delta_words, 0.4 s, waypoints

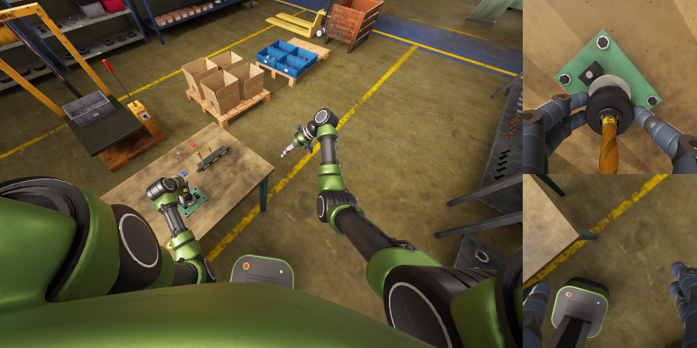R 180 708 543, -3 99 13, 97 0 25, 126, tips 0 -75 146, 12 74 147, -12 74 147. L -386 830 357, 0 100 0, -1 0 100, 45, tips 0 32 145, 12 -30 147, -12 -30 146. Camera 919, 0 86 51, 100 0 0

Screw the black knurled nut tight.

R right 0 tipaway 0 L right 0 cw 37 close 17t500488497i500508499m500508499
